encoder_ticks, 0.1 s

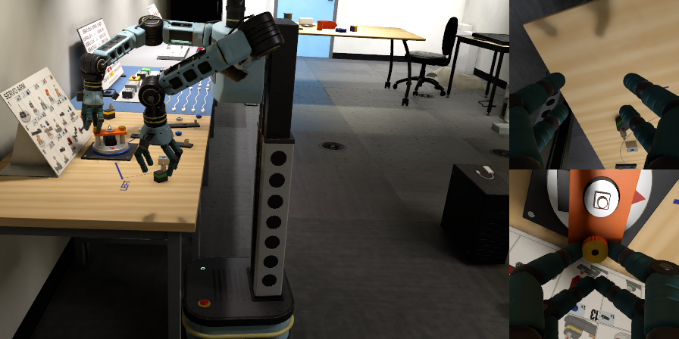R joints 95 11 -111 72 -82 68 126, 540 -19 101, 8 3 -100, -40 92 0, 19, tips 18 -16 131, 19 18 132, -19 7 128, -19 -6 127. L joints 30 121 -55 123 115 -61 162, 280 438 136, -6 -17 -98, 94 -34 0, 54, tips 19 35 131, 19 -35 131, -19 -35 131, -19 35 131. Torso joints 704. Base. Camera 201 1788 674, -12 -92 -37, -99 11 6
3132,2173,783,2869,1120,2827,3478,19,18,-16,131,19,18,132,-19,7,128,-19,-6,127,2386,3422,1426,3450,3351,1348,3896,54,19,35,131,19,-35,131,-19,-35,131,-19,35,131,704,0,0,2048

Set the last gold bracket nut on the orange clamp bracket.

3150,2164,753,2866,1131,2830,3806,4,19,-6,127,19,-1,124,-19,0,125,-19,1,124,2386,3422,1427,3451,3351,1348,3897,54,19,35,131,19,-35,132,-19,-35,132,-19,35,132,704,0,0,2048
